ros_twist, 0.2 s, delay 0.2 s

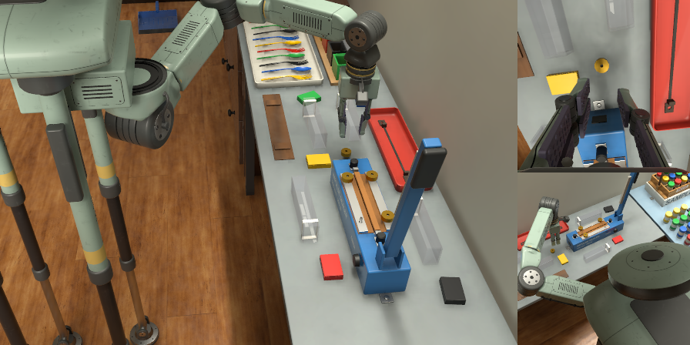R 704 57 104, 0 0 -100, 99 -15 0, 33. Base. Camera 354 -1019 921, 9 75 -66, 99 -11 1

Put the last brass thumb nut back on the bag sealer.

twist: {linear: {x: 0.000, y: 0.006, z: -0.085}, angular: {x: 0.00, y: 0.00, z: 0.05}}
gripper: {position: 0.033}
cmd_vel: {linear: {x: 0.000, y: 0.000}, angular: {z: 0.00}}
